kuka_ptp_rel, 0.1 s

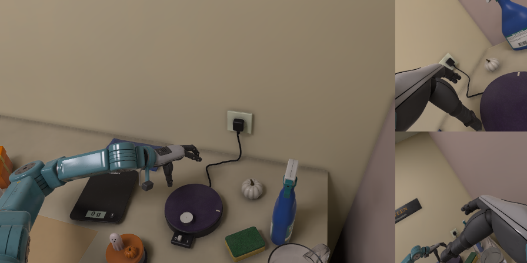R joints 37 30 -2 119 -75 53 -142, 440 -117 327, -25 97 -3, 90 24 37, 96, tips 15 -12 123, 21 106 124, 4 106 125. L joints -14 68 32 124 37 -66 46, 470 499 119, 31 13 -94, -87 -35 -34, 96, tips 15 12 123, 21 -106 124, 4 -106 125. Torso joints 293. Camera 387 -160 803, 16 76 -63, 96 -26 -7

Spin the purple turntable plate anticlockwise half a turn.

L: PTP_REL {A1 0.61, A2 0.33, A3 -2.11, A4 -1.43, A5 -0.92, A6 1.71, A7 0.57}
